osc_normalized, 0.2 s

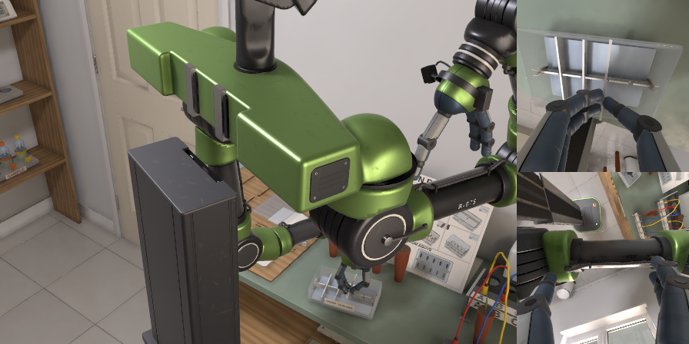R 245 -237 1645, 0 0 -100, 100 0 0, 126, tips 0 -75 146, 12 74 147, -12 74 147. L 468 188 916, -11 3 -99, 58 -81 -9, 0, tips 0 8 145, 12 -8 146, -12 -8 146. Base. Camera -432 -760 2128, 45 72 -54, 85 -53 0

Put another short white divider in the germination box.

[0.000, 0.000, 0.000, 0.000, 0.000, 0.000, -1.00, 0.000, 0.000, 0.000, 0.000, 0.000, 0.000, 0.000, 0.000, 0.000, -0.007, -0.003, -0.060, 0.030, -0.049, 0.001, 1.00, 0.000, 0.000, 0.000, 0.000, 0.000, 0.000, 0.000, 0.000, 0.000, 0.000, 0.000, 0.000]
